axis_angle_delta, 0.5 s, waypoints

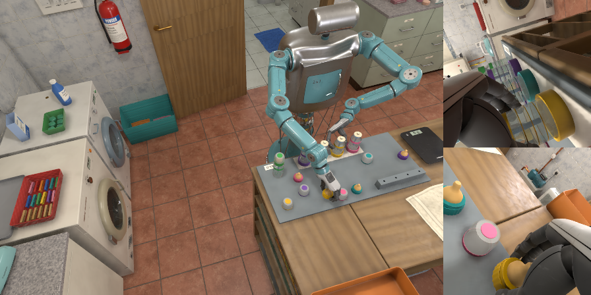R 693 -229 917, 0 -1 -100, 95 32 0, 39, tips 15 19 124, 21 74 125, 4 73 125. L 468 -58 934, 87 -15 -47, 17 99 0, 45, tips 15 -17 124, 21 -77 125, 4 -76 125. Base. Camera 1231 -758 2063, -64 9 -76, 24 97 -9

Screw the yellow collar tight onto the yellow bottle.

right position: -5.0 3.9 5.1; rotation: 0.01 0.01 1.00 21.2; gripper: 2.4; thumb: 0.1 2.1 -0.4; index: -0.1 -1.5 -0.3; middle: 0.1 -0.8 -0.2
left position: 0.0 0.0 0.0; rotation: -0.18 0.75 0.64 0.2; gripper: 3.0; thumb: 0.1 -2.0 -0.4; index: 0.0 1.6 -0.3; middle: 0.0 0.9 -0.2
base: 0.0 0.0 0.0
